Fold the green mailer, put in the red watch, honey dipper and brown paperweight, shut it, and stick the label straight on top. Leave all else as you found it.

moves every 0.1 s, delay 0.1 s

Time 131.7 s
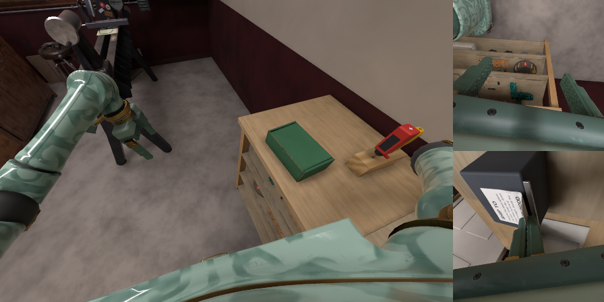C553 R666618261467581452581550529000e612571294 L440607339524597504486500599099e398576273 E485553

R500480500
R500473500
R500467499
R499463500500500499500e500487507
R498459505498496497500e493492511
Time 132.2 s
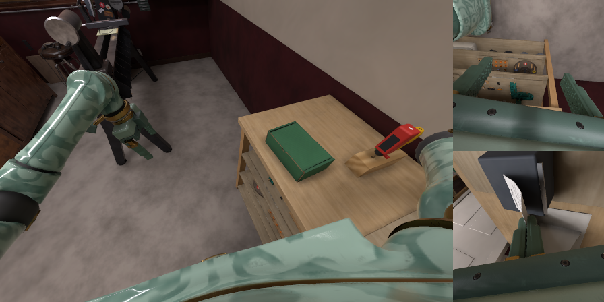C553 R666606261468582452582550530000e612566297 L440607339524597504486500599099e398576273 E485553

R495457513496491495500e483498517
R490454525493484491500
R485451535492478487500
R480452542493474485500
R476455545493473485500
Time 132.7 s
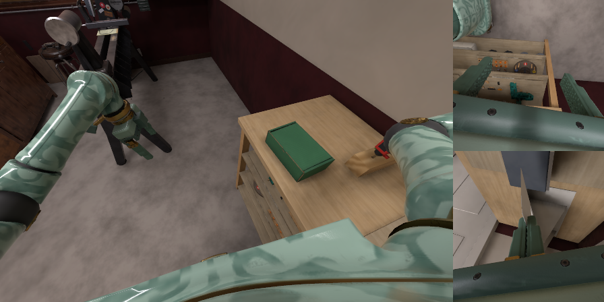C553 R662582272495579440579540546000e601567307 L440607339524597503486500599099e398576273 E485553

R473462548493472486500e455525509
R469468550493470487500e457527503
R464474551492469488500
R460479551492468488500
R457484551491467489500
